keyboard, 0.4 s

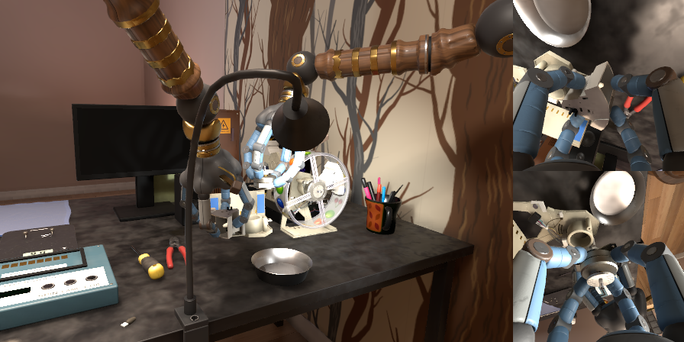R 26 171 832, -30 91 -29, -45 -40 -80, 46, tips 0 -36 177, 36 2 179, -1 29 175, -33 2 177. L -76 269 793, 13 93 34, -18 35 -92, 58, tips 0 38 177, 39 1 177, 0 -40 178, -36 1 177. Camera 383, 1 19 98, 100 -3 0

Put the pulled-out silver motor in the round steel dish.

R> d27 f7 s2 e1 x15 middle 0 1 1 L> a10 f54 w40 i2 q3 j1 x15 ring -1 -1 1
